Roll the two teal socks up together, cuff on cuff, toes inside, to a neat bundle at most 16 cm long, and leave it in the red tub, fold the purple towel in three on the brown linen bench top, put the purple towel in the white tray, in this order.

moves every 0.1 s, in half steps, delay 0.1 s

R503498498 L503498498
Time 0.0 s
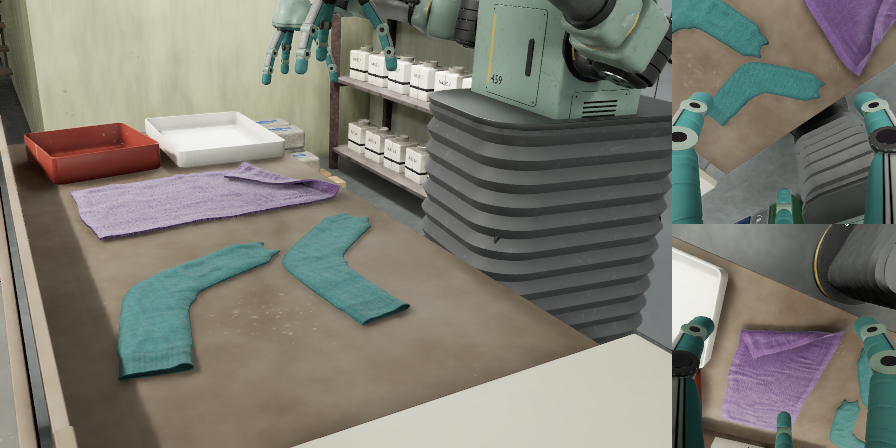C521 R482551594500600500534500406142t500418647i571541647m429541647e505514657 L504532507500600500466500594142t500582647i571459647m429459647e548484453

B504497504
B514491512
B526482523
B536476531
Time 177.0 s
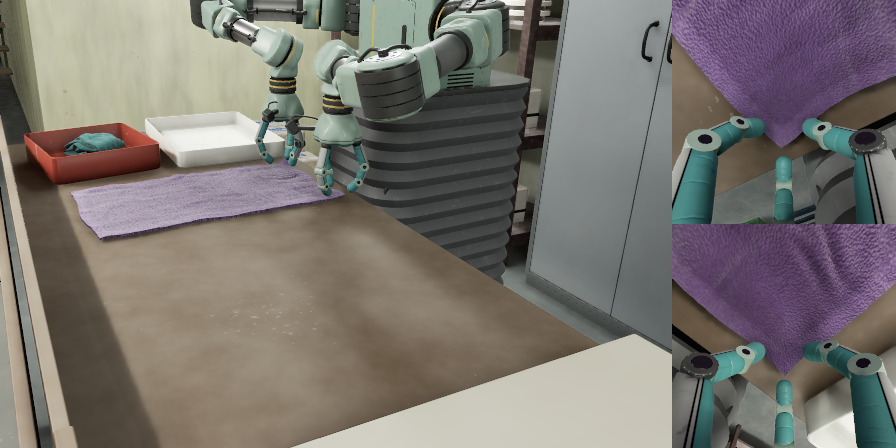C521 R474603612500600500430500571044t500470647i526515646m474515647e428523661 L504602563500600500455500589043t500530647i526485646m474485646e524540497

hold
Ri500500501 L503504501
Lt500501500
hold
Rt500503501i498498501m504497500 Lt500497500i498502501m503502500
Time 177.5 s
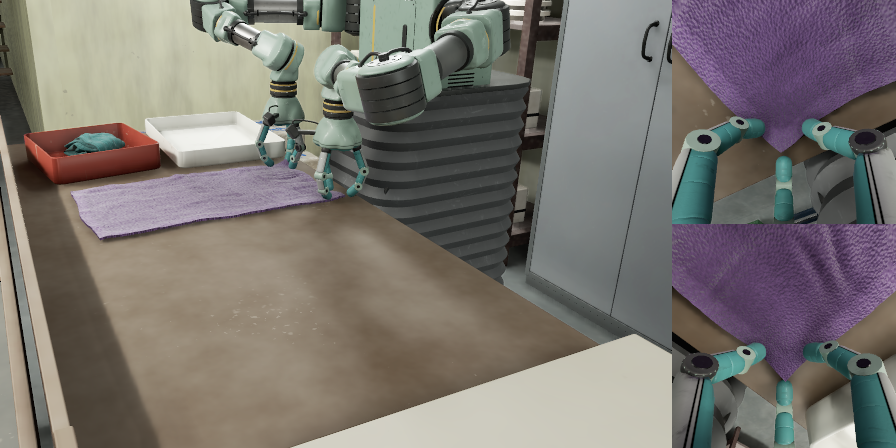C521 R474604612500600499430500571043t500471646i526515646m474515647e428525661 L504604563499600500455499589043t500529646i526485646m474485646e524541497

Rt500504501i497498501m505497500 L501502502t500496501i497502501
R503502501t500505500m505497499 L502502503m504502500
R504502500t500506499i496497500m505497499 L500502504t500496500i497502500m504502500
R504502500t500506500i496497500m505497500 L500502504t500495500i496503500m504502500
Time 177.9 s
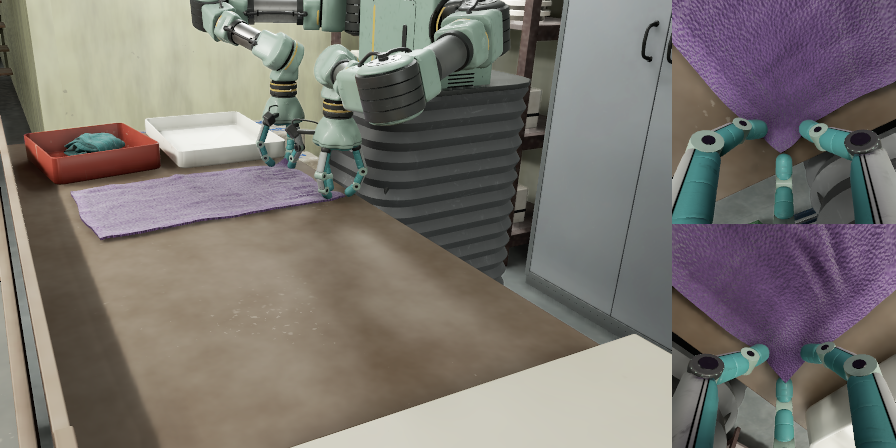C521 R474604612500600499430500571035t500475647i523514646m479512647e428525661 L504604564499600500455499589036t500526647i523486646m478487646e524541497

R504502500 L500502504t500495500m504502500
R504500500t500504500i497497500m504497500 Lt500495500i497502500m504502500
R503502498t500505500i497497501m505497500 L502502503t500495500i497502501m504502500
Rt500505500i497498501m505497500 L502502503t500495500i497502501m504502500
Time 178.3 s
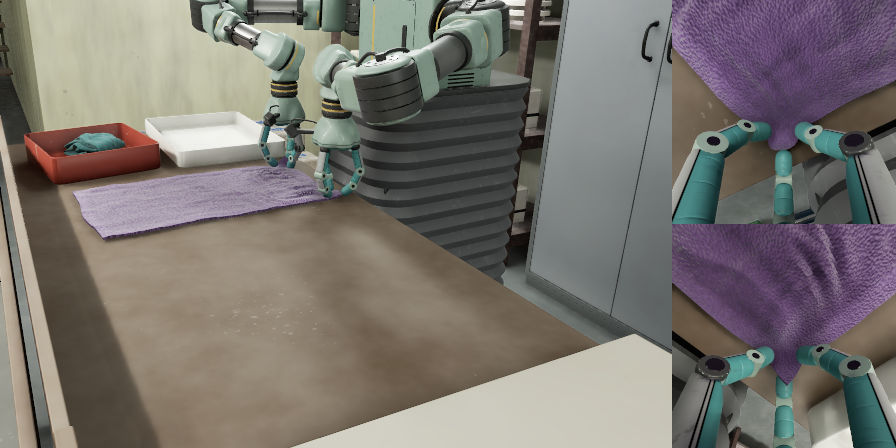C521 R474604611500600499430500571024t500480647i519511646m484509647e428525660 L503604564499600500455499590027t500521647i519488646m482489646e523541497

R502502499t500505500i496498500m505497500 L502504503499498498500t500499499i497502500m504503500
R504502500t500506500i496497500m505497500 L502504503t500500499i496503500m504503500
R504502500t500506500i496497500m505497500 L502502503i496503500m504503500
R504502500t500501499i496497500m505497499 L500502504m504503500
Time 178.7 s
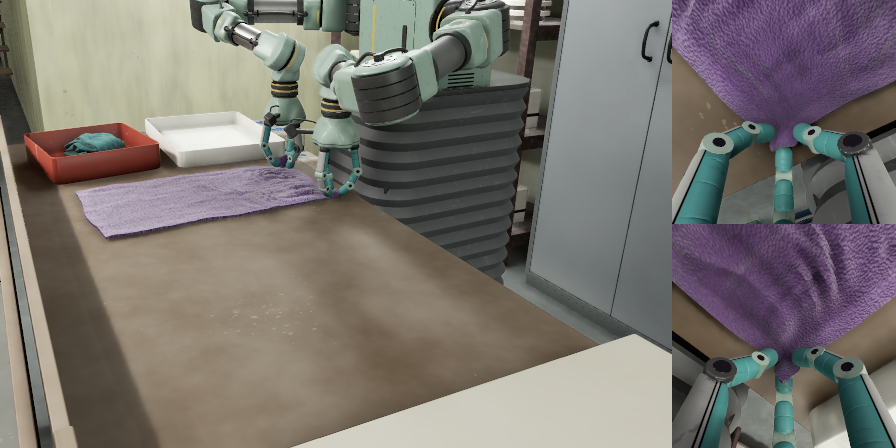C521 R475603611500600499430501571013t500485647i514509646m489506647e428525659 L503604565499600500455499589019t500519646i515491646m486492647e523541498

R503502501t500499499i496497500m505497499 L500502504t500501501i497502501m505503500
R503502501i496497500m505497499 L500502504i497502501m505503500
Ri496497500m505497500 L502502506i497502501m505503500
R504502500i500499500 L502502506i496503500m506503499
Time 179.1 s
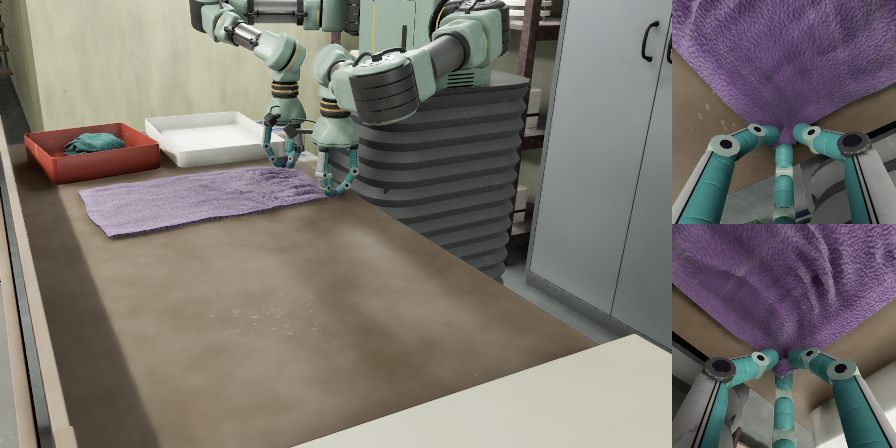C521 R475603610500600499430500571008t500485647i511506647m493504647e428525658 L503604565500600500454500589013t500519646i511493647m491495647e522541498

R505502497m506497499 L500502504i500501500m506503499
R505502497t500504499i493497497m508496496 L500504504t500501500m507503499
Rt500511495i485492492m515492489 L500502504t500497499i495502498m507503497
Rt500517492i477488486m522488483 L499502503t500491496i486507493m514507491
